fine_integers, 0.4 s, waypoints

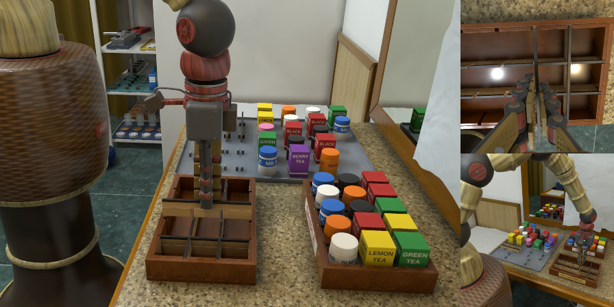R 541 -321 93, 0 0 -100, 10 -100 0, 3. Base. Camera 658 -889 459, -12 89 -44, 99 15 2
54053,-32129,9314,-31350,-1543,61,279,0,0,0

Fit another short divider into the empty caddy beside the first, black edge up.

54093,-31921,9125,-31351,-1538,61,0,-11,12,2
